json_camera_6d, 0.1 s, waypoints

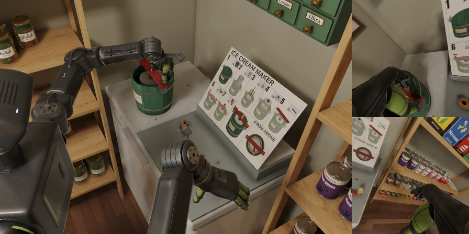R 113 211 802, 0 73 69, 100 -5 5, 96, tips 15 -12 123, 21 106 124, 4 106 125, -13 107 122, -28 104 102. L -38 -170 1307, 0 73 69, -31 66 -69, 43, tips 18 -20 124, 21 -78 125, 4 -78 125, -13 -78 122, -27 -80 109. Base. Camera 1852, 0 -73 -69
{"right": {"position": [0.113, 0.211, 0.802], "rotation": [-0.068, -0.685, 0.725, 0.998, -0.046, 0.050], "gripper": 0.096, "thumb": [0.015, -0.012, 0.123], "index": [0.021, 0.106, 0.124], "middle": [0.004, 0.106, 0.125], "ring": [-0.013, 0.107, 0.122], "little": [-0.028, 0.104, 0.102]}, "left": {"position": [-0.038, -0.170, 1.307], "rotation": [0.952, 0.210, -0.224, -0.307, 0.656, -0.690], "gripper": 0.043, "thumb": [0.018, -0.020, 0.124], "index": [0.021, -0.078, 0.125], "middle": [0.004, -0.078, 0.125], "ring": [-0.013, -0.078, 0.122], "little": [-0.027, -0.080, 0.109]}, "base": [0.000, 0.000, 0.000]}

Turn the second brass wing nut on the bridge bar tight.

{"right": {"position": [0.112, 0.211, 0.802], "rotation": [-0.068, -0.685, 0.725, 0.998, -0.047, 0.049], "gripper": 0.096, "thumb": [0.015, -0.012, 0.123], "index": [0.021, 0.106, 0.124], "middle": [0.004, 0.106, 0.125], "ring": [-0.013, 0.107, 0.122], "little": [-0.028, 0.104, 0.102]}, "left": {"position": [-0.058, -0.175, 1.313], "rotation": [0.951, 0.214, -0.225, -0.310, 0.653, -0.691], "gripper": 0.048, "thumb": [0.016, -0.014, 0.125], "index": [0.021, -0.078, 0.125], "middle": [0.004, -0.077, 0.125], "ring": [-0.013, -0.078, 0.122], "little": [-0.027, -0.080, 0.109]}, "base": [0.000, 0.000, 0.001]}
